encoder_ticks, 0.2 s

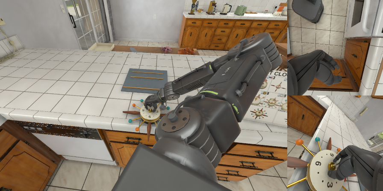R joints 52 118 -100 121 50 -8 36, 273 -493 67, 0 0 -100, 100 -2 0, 16, tips 12 19 104, 13 60 106, 5 37 62, -8 34 55, -18 33 50. L joints 11 97 -30 83 73 -62 -110, 382 714 170, 28 85 -44, 16 41 90, 21, tips 10 -18 104, 17 -47 105, 0 -56 107, -8 -34 51, -18 -31 46. Torso joints 849. Base. Head -62 43. Camera 91 -73 605, 35 -64 -68, -88 -47 0
2641,3389,910,3428,2620,1961,2457,16,12,19,104,13,60,106,5,37,62,-8,34,55,-18,33,50,2173,3156,1708,2989,2878,1345,796,21,10,-18,104,17,-47,105,0,-56,107,-8,-34,51,-18,-31,46,849,0,0,2048,1345,2537

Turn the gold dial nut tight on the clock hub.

2624,3388,921,3426,2630,1968,2449,16,12,19,104,13,59,106,5,37,63,-8,34,55,-17,33,49,2173,3155,1709,2989,2878,1344,796,21,10,-18,104,17,-47,105,0,-56,107,-8,-34,52,-17,-32,46,849,0,0,2048,1346,2537
